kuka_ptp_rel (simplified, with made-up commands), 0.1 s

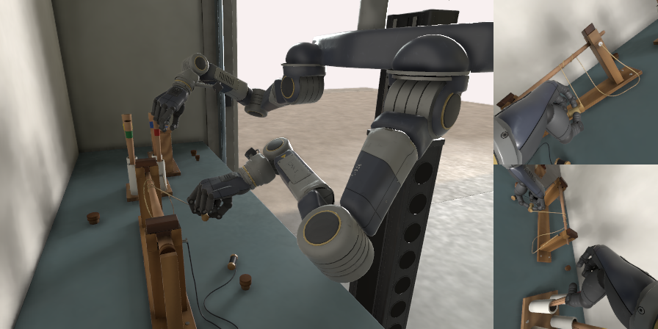R joints 83 75 -64 102 98 -73 -46, 470 -327 224, 32 -5 -95, 54 83 14, 22, tips 17 21 106, 17 73 108, 6 43 74, -10 40 66, -21 39 60. L joints 16 52 -99 112 -10 -95 88, 439 -33 77, 40 -6 -91, -91 5 -40, 2, tips 18 -34 106, 20 -57 108, 7 -46 62, -10 -42 56, -22 -42 50. Torso joints 536. Base. Camera 584 643 449, -34 -88 -33, -93 36 0

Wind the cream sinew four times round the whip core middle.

R: PTP_REL {A1 0.04, A2 -0.10, A3 -0.08, A4 0.04, A5 -0.07, A6 0.05, A7 -0.05}
R: GRIP(22.0)
L: PTP_REL {A1 -0.14, A2 0.52, A3 -0.07, A4 -4.29, A5 -1.11, A6 3.35, A7 1.74}
L: GRIP(0.0)
